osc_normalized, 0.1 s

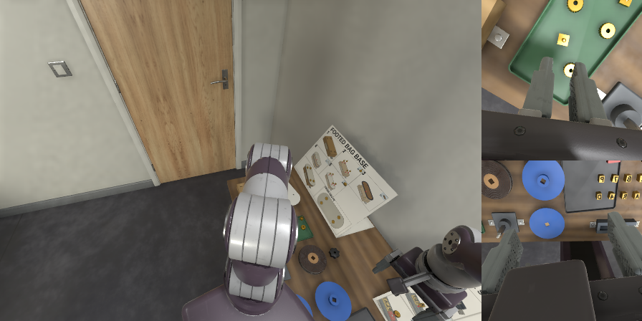R 349 33 341, 0 0 -100, 0 -100 0, 94. L 247 381 78, 27 8 -96, 27 -96 0, 21. Base. Head 65 46. Camera -25 74 892, 29 63 -72, 90 -43 0

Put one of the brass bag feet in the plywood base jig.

[0.000, 0.000, 0.000, 0.000, 0.000, 0.000, -1.00, 0.004, 0.001, -0.006, 0.002, -0.009, 0.010, 0.56, 0.000, 0.000, 0.000, 0.000, 0.000]
